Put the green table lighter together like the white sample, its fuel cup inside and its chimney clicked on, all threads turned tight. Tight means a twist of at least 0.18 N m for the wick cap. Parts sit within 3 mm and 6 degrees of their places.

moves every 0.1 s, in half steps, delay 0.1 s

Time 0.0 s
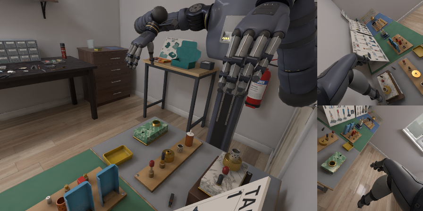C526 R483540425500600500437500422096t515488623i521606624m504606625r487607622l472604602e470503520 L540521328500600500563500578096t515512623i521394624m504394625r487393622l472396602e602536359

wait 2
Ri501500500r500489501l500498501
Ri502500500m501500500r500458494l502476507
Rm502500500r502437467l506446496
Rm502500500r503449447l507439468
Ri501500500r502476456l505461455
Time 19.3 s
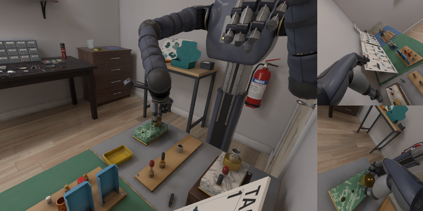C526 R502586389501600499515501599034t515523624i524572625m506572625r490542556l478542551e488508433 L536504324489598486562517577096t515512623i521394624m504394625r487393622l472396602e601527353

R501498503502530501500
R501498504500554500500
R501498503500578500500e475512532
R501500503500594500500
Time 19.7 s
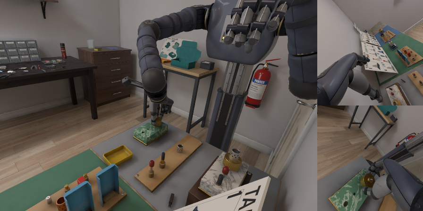C526 R502586389500600500538500593034t515523624i524572625m506571625r490543556l478542551e487509435 L536505323489599487562517577096t515512623i521394624m504394625r487393622l472396602e602527353

R501500503500602500500e456506560
R501498503498604499500
R501500503498604499500
R501500503498604499500e455502591
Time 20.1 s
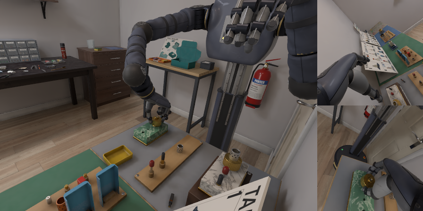C526 R502586389499600500594501533034t515523624i523571625m506571625r490543556l478542551e475511453 L536505323489599487562517577096t515512623i521394624m504394625r487393622l472396602e601527353

R501498503498604499500
R501500503498606499500e465490590
R502500501499602497500
R502498501499584497500e479470552
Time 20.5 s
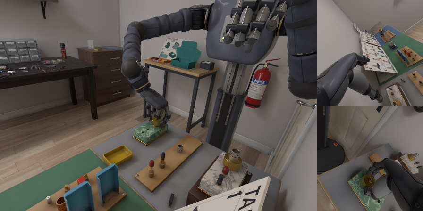C526 R502586389499600500594501465034t515523624i523571625m506571625r490543556l478542551e469510467 L536504324489599487562517577096t515512623i521394624m504394625r487393622l472396602e602527353

R500498500498566499500
R500500500499556502500e489462513
R502500501499554502500
R502500501498552499500e495488515
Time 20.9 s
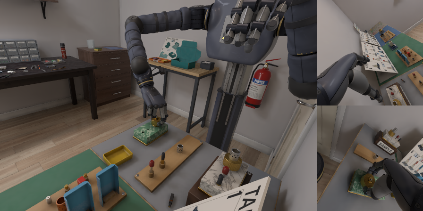C526 R502586389499600501561501421034t515523624i524572625m506571625r490543556l478542551e465503474 L536504324489599487562517577096t515512623i521394624m504394625r487393622l472396602e601527353

R502500501499550497500e501530530
R502498501501550498500
R502500501500552500500
R502500501499564502500
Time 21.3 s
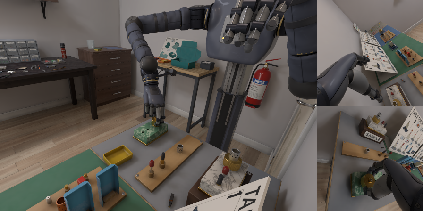C526 R502586389500600500527500404034t515523624i523572625m506572625r490543556l478542551e465506479 L536504324489599487562517577096t515512623i521394624m504394625r487393622l472396602e601527353

R502500501500578500500
R500500500500590500500
R500500500500598500500
R500500500499604502500e536562446
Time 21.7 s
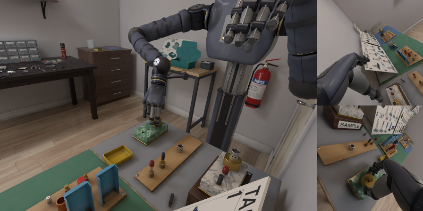C526 R502586389501600500463500407034t515523624i523572625m506572625r490543556l478542551e471522479 L536504324489599487562517577096t515512623i521394624m504394625r487393622l472396602e602527353

R500500500501606503500
R501500498502606501500
R498500499502606501500e558548424
R500498500502602501500
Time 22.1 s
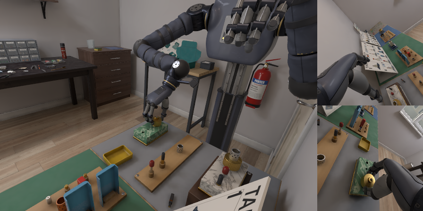C526 R502586389501600499412500452034t515522624i523571625m506571625r490543556l478542551e478532469 L537504324489598486562517577096t515512623i521394624m504394625r487393622l472396602e601527353

R500500500502594501500t502522494i499492498e542512427
R502500501503588499500e508450414
R500498500504582499500e495420417
R499498502504570501500e503438436
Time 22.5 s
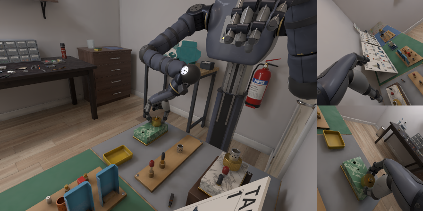C526 R502586389500600498404501530034t514523624i524572625m506572625r490543556l478542551e486527448 L536504324489598486562517577096t515512623i521394624m504394625r487393622l472396602e601527353

R499498502502542501500
R499498502503514499500e502488488
hold
hold
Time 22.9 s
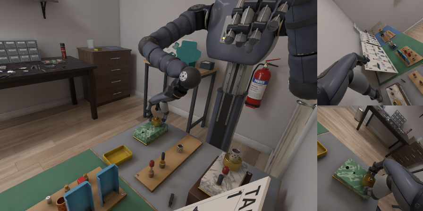C526 R502586389499600499415500553034t514523624i524572625m506572625r490543556l478542551e487524444 L537505323489598487562517577096t515512623i521394624m504394625r487393622l472396602e601527353

R499498502t502515497i499494499m500493498
R499496502501494498500t501504500i500498500m500498500
R499496502500470500500t500499500i500501500m500501500
R499498502500444500500t499498500i500502500m500502500
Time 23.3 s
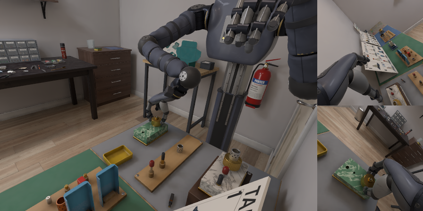C526 R502586389500600500414500551035t514522624i524572625m506572625r490543556l478542551e486523444 L537505323489599487562517577096t515512623i521394624m504394625r487393622l472396602e601527353

R499498502500422500500t499498500i500504500m500504500
R499498502500408500500t499496500i500505500m500505500e457458537
R502500501500402500500t500495500i500503500m500503500r500500503l500499501
R502500501500400500500t501497500m500502500r500499504l501498505e456454553
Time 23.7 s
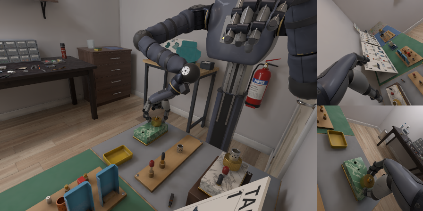C526 R502586389500600500400500498042t514518625i524576625m506576625r490543556l478542551e479517450 L537504324489598487562517577096t515512623i521394624m504394625r487393622l472396602e601527353

R499500502500400500500r500498507l500498504
R499500502501400498500r500499504l501499506e461450565
R502500501501400498500i500501500r500500503
R502500501498402499500r500500502l501500504e474452555
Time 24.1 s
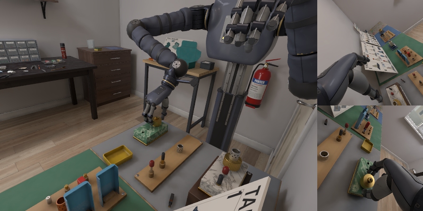C526 R502586389500600501437500423047t515515625i524577625m506578625r490541562l478539557e468504466 L536504324489599487562517577096t515512623i521394624m504394625r487393622l472396602e601527353

R500500500499402497500r500500502l500500502
R500500500501402498500e491434510
R501500498501412498500r500499501
R501498498499424497500r500499501
